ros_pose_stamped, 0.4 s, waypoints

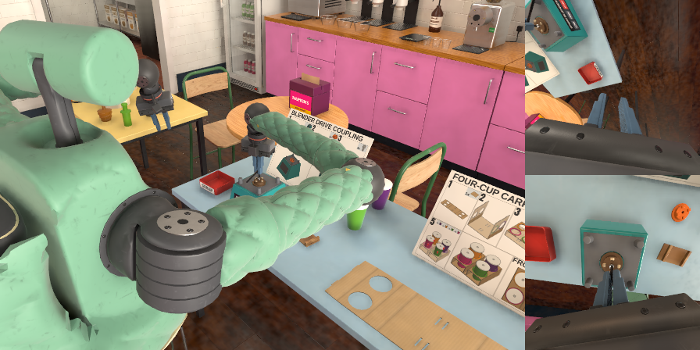R 773 210 185, 0 0 -100, 23 -97 0, 4. L 568 454 361, 28 12 -95, -72 68 -13, 24. Base. Camera -211 -656 946, 65 56 -51, 65 -76 -1
right_pose: {position: {x: 0.7730, y: 0.2100, z: 0.1853}, orientation: {x: -0.993, y: -0.117, z: 0.001, w: 0.001}}
right_gripper: {position: 0.0045}
left_pose: {position: {x: 0.5684, y: 0.4544, z: 0.3608}, orientation: {x: -0.401, y: 0.903, z: -0.003, w: 0.152}}
left_gripper: {position: 0.0237}
base: {forward: 0.0000, left: 0.0000, turn_left: 0.000}

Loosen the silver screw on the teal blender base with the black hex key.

right_pose: {position: {x: 0.7739, y: 0.2149, z: 0.1847}, orientation: {x: -0.941, y: 0.339, z: 0.000, w: -0.002}}
right_gripper: {position: 0.0000}
left_pose: {position: {x: 0.5684, y: 0.4543, z: 0.3608}, orientation: {x: -0.397, y: 0.905, z: -0.007, w: 0.151}}
base: {forward: 0.0001, left: 0.0000, turn_left: -0.001}
